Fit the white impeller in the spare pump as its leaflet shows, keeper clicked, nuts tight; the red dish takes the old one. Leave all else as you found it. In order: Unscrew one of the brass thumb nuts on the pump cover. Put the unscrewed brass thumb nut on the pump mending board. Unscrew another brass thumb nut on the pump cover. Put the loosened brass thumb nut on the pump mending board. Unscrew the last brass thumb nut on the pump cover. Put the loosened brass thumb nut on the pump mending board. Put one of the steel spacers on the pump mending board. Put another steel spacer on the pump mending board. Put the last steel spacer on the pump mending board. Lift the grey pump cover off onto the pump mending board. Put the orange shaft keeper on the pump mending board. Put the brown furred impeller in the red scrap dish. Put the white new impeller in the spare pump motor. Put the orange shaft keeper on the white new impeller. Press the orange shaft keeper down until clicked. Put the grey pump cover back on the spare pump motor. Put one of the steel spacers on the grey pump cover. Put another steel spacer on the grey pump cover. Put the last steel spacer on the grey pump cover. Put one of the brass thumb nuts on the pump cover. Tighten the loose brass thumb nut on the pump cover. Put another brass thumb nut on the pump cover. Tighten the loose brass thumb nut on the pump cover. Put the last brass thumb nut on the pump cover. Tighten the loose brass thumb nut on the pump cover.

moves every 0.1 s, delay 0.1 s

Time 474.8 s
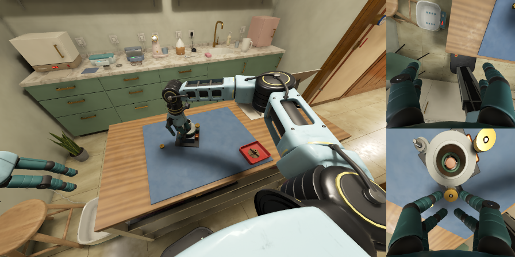C547 R483616352500600500592500461028t518478631i519522631m481517629r481483629e555548331 L417570272500600500588500547112t519566631i519434631m481434631r481566631e380529206 E472547

R511499498500435500500m500505502e509499499
R511499500500438500500m500503501
R508500500500456500500
R505500500500476500500r500499500
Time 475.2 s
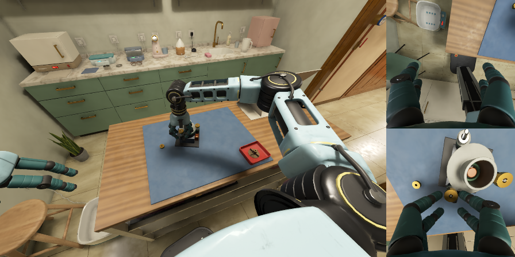C547 R486616352500600501596500529029t518478631i519523631m481522631r481478631e559548330 L417571272500600500588500547112t519566631i519434631m481434631r481566631e380529206 E472547

R502500499500491500500
hold
hold
hold
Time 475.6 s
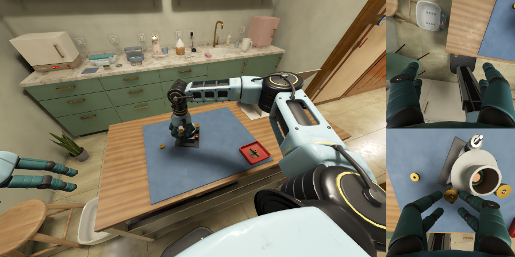C547 R487616352500600500593500537029t518478631i519523631m481522631r481478631e559548330 L417571272500600500588500547112t519566631i519434631m481434631r481566631e380529206 E472547

R501499499500501500500t500506500i500494500m500495500r500505500
R500499499500502500500
R500499499500502500500t500506500i500494500r500505500
R500499499500502500500t500501499i500499499m500495500r500505500
R500499499500502500500t500504499i500493498m500496499r500504499
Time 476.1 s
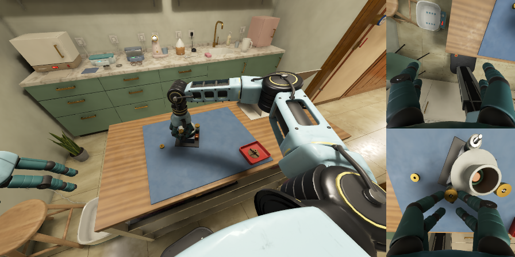C547 R486616352500600500594500535021t518482632i519519632m481517631r481483631e559548330 L417571272500600500588500547112t519566631i519434631m481434631r481566631e380529206 E472547

R500500499500506500500t500509497i500485495m500490496r500511496
R497500499500523500500t500514495i500479492m500484493r500516493
R494499498500542500500i500479491m500485493r500515493
R491499499500556500500t500515494i500478491m500489495r500511495
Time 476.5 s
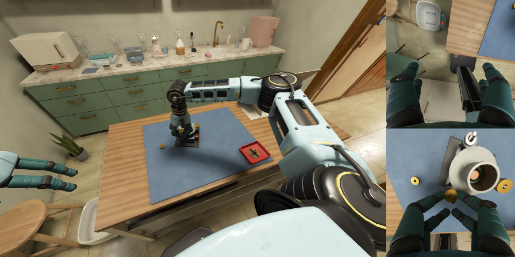C547 R485616352500600500599500514018t518484631i519518631m481506627r481494627e558548330 L417571272500600500588500547112t519566631i519434631m481434631r481566631e380529206 E472547

R491499500500562500500
R491499502500564500500e487497501
R491499504500565500500t500514495e487497501
R492499506500565500500e489497500
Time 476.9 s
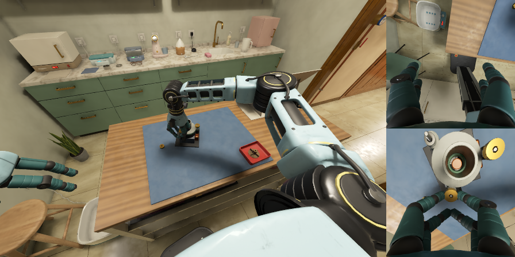C547 R482616353501600500583499445017t518484631i519518631m481506627r481494627e554548331 L417570272500600500588500547112t519566631i519434631m481434631r481566631e380529206 E472547

R494499507501565500500e490497500
R496499508501565500500
R497499508500562500500
R498499505500545500500
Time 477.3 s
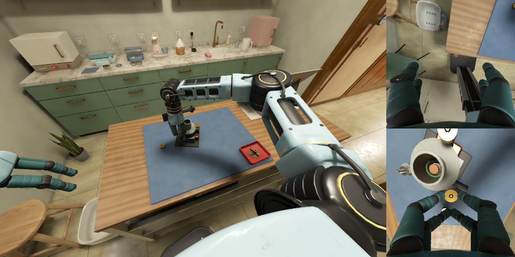C547 R480616356501600500523500403017t518484631i519518631m481506627r481494627e551547331 L417570272500600500588500547112t519566631i519434631m481434631r481566631e380529206 E472547

hold
Rt501513495i500479491m500493497r500507497
R500499499
hold
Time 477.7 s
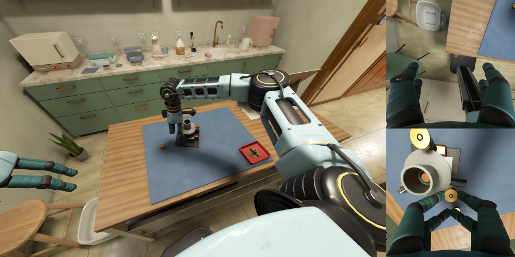C547 R480616357501600500502500400017t519484631i519518631m481506627r481494627e551547331 L417570272500600500588500547112t519566631i519434631m481434631r481566631e380529206 E472547

hold
Rt500507498i500489497m500497499r500503499
R500499498500495500500t499500500i500499500m500500499r500500499
R501499495500478500500t500498500i500502500m500502500r500498500
R502500492500458500500t500496500i500504500m500504500r500496500
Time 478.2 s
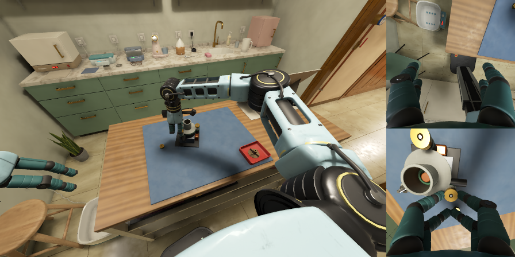C547 R480616357501600500505500400020t519483632i519519632m481507627r481493627e551547331 L417570272500600500588500547112t519566631i519434631m481434631r481566631e380529206 E472547

R504500490500443500500t500494499i500506499m500509501r500491501
R506500490501436500500t500494500m500511503r500489503
R508499491501434500500t500497500i500501499m500510503r500489503
R509499493500434500500m500508503
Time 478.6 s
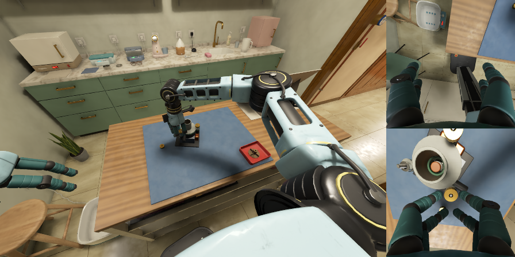C547 R481616354501600500564500423031t519477631i519524631m481515629r481485629e554548331 L417570272500600500588500547112t519566631i519434631m481434631r481566631e380529206 E472547

R510499494500434500500t500501500r500495502e510499499
R511500496500434500500i500499500r500497501e510499499
R511500498500435500500m500502500e509499499
R510499500500438500500
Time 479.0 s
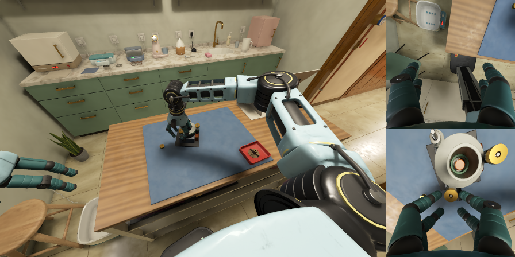C547 R484616352500600501599500488030t519477631i519523631m481521631r481479631e557548330 L417570272500600500588500547112t519566631i519434631m481434631r481566631e380529206 E472547

R508499500500456500500m500501500r500499500
R505499500500476500500
R502500499500491500500
hold
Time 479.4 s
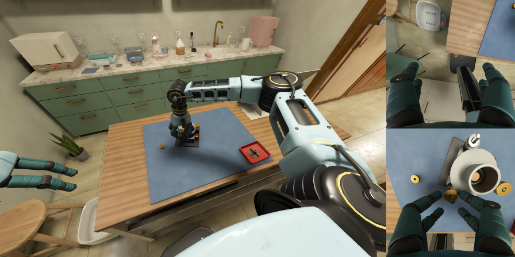C547 R486616352500600501593500536030t519477631i519523631m481522631r481478631e559548330 L417570272500600500588500547112t519566631i519434631m481434631r481566631e380529206 E472547

hold
hold
R501499499500501500500t500505500i500495500m500495500r500505500
R501499499500502500500
Rt500505500r500505500
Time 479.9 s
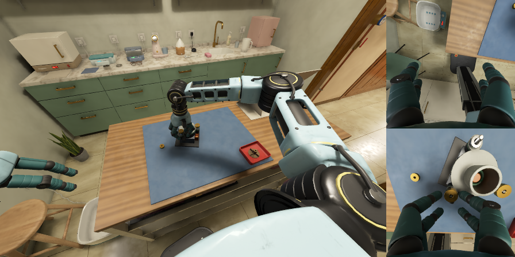C547 R486616352500600501593500536026t519479631i519521631m481521631r481479631e559548330 L417570272500600500588500547112t519566631i519434631m481434631r481566631e380529206 E472547

R500499499500502500500t500505500i500501500m500495500r500505500
R500499499500502500500t500503499i500496499m500497499r500504499
R500499499500506500500t500508497i500488496m500490496r500510496
R498500499500523500500t500511495i500479492m500485493r500516493
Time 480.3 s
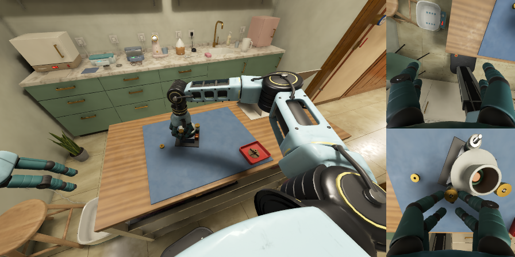C547 R486616352500600500594500534022t519482631i519521631m481516631r481485631e559548330 L417570272500600500588500547112t519566631i519434631m481434631r481566631e380529206 E472547

R494500498500542500500t500512495i500479492m500485493r500516493
R491499499500557500500t500513495i500479492m500488495r500512495
R490499500500563500500t500513495m500492497
R491499502500564500500e487497501
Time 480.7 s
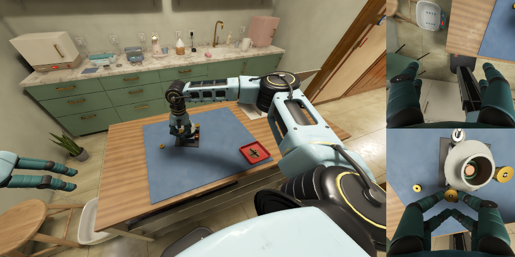C547 R484616352500600500599500488019t519483631i519518631m481506627r481495627e556548331 L417570272500600500588500547112t519566631i519434631m481434631r481566631e380529206 E472547

R491499504500565500500
R492499506500565500500
R494499507501565500500
R495499508501565500500
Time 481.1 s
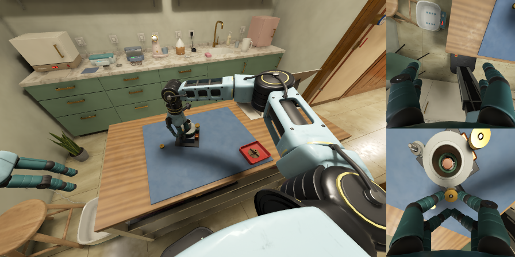C547 R481616354501600499564499423019t519484630i519518631m481506627r481495627e552547331 L417570272500600500588500547112t519566631i519434631m481434631r481566631e380529206 E472547

R497499508501561500500
R498499505500544501500
R500499502500524501500
R500499500
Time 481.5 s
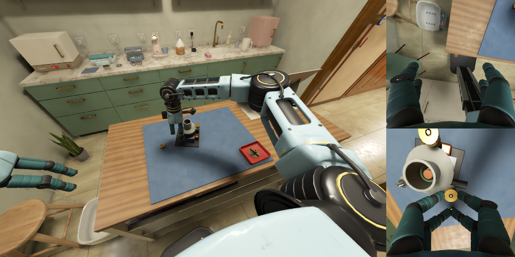C547 R480616356500600500506500400018t519484630i519518631m481506627r481495627e551547331 L417570272500600500588500547112t519566631i519434631m481434631r481566631e380529206 E472547

hold
hold
Rt500510497i500485494m500494497r500506497
R500499498500495500500t500503499i500495498m500498499r500502499
R501499495501478500500t500499500i500501500m500501500r500499500
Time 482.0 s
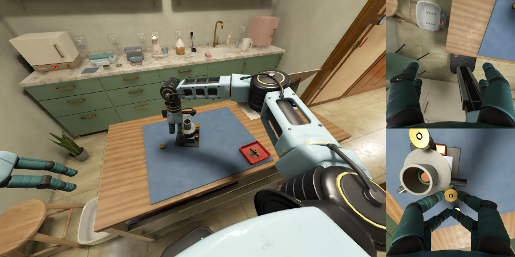C547 R480616357500600500503500400018t519483631i519518631m481506627r481495627e551548331 L417570272500600500588500547112t519566631i519434631m481434631r481566631e380529206 E472547

R502499492501458500500t500497500i500503500m500503500r500497500e501497500
R504499490501443500500t500495500i500505500m500505500r500495500
R506499490500436499500
R508500491500434499500t500499500
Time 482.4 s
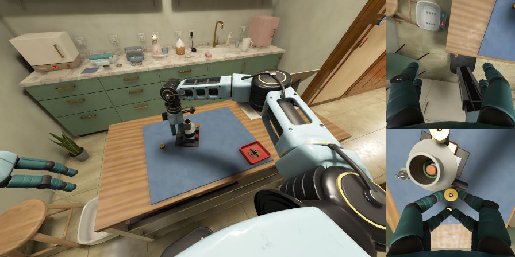C547 R481616354500600500548500412027t519479631i519522631m481510627r481491627e553547331 L417570272500600500588500547112t519566631i519434631m481434631r481566631e380529206 E472547

R510500493500434500500t500499500i500499500m500507502r500492502
R510500495500434500500i500499500m500509503r500490503
R511500496500434500500m500509503r500490503
R511499498500434500500
